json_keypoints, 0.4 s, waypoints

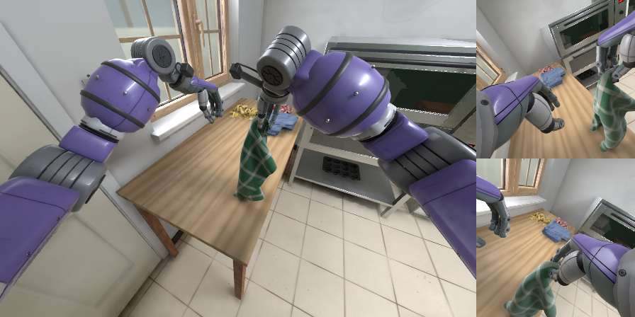R 584 -69 1145, 10 13 -99, 95 -32 6, 0, tips 18 40 123, 26 54 126, 5 55 126, -13 49 122. L 636 77 1146, -1 -23 -97, -87 48 -10, 26, tips 15 -27 124, 21 -68 126, 4 -67 125, -13 -68 122. Base. Head 0 40. Camera 149 0 1374, 77 0 -64, 0 -100 0
{"right": {"points": [571.7, -84.0, 1263.8, 574.6, -65.4, 1144.8, 593.5, -71.8, 1146.0], "thumb": [17.6, 40.3, 123.4], "index": [25.8, 54.1, 125.5], "middle": [4.6, 54.7, 125.6], "ring": [-12.8, 48.5, 122.0]}, "left": {"points": [637.5, 103.9, 1262.7, 616.3, 87.5, 1143.5, 656.2, 65.5, 1148.2], "thumb": [14.7, -26.5, 124.4], "index": [21.0, -67.6, 125.6], "middle": [4.1, -67.2, 125.5], "ring": [-13.0, -67.6, 121.8]}, "base": [0.0, 0.0, 0.000], "head": [0.002, 0.698]}

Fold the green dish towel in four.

{"right": {"points": [569.2, -86.4, 1283.1, 572.1, -67.8, 1164.2, 591.0, -74.2, 1165.3], "thumb": [18.6, 67.0, 110.7], "index": [19.7, 36.8, 117.5], "middle": [4.7, 45.1, 120.7]}, "left": {"points": [630.7, 152.3, 1272.9, 609.5, 126.2, 1154.3, 659.4, 101.3, 1164.4], "thumb": [14.6, -21.8, 124.3], "index": [21.0, -72.3, 125.5], "middle": [4.1, -72.0, 125.4], "ring": [-13.0, -72.2, 121.8]}, "base": [-0.1, -0.1, 0.000], "head": [0.002, 0.697]}
